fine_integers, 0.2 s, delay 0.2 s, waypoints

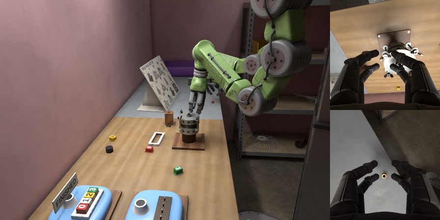R 477 -452 68, -5 -34 -94, -99 13 0, 30, tips 18 -23 146, 18 23 146, -18 23 146, -18 -23 146. L 387 53 151, 10 1 -99, -22 98 -1, 26, tips 18 21 147, 18 -21 146, -18 -21 146, -18 20 147. Base. Camera -29 1008 563, 48 -79 -37, -86 -51 -4
47696,-45185,6806,18802,-21500,3298,3022,1814,-2345,14639,1842,2277,14623,-1842,2263,14610,-1842,-2302,14644,38729,5336,15101,-3321,30179,4,2635,1789,2090,14673,1842,-2146,14609,-1842,-2092,14648,-1842,2048,14655,0,0,0

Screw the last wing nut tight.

47688,-45145,6772,18857,-21539,3283,3030,1810,-2352,14637,1842,2287,14618,-1842,2329,14588,-1842,-2270,14618,38424,5853,15101,-17162,25323,896,2623,1787,2080,14583,1842,-2135,14614,-1842,-2034,14641,-1842,2076,14663,15,28,-11
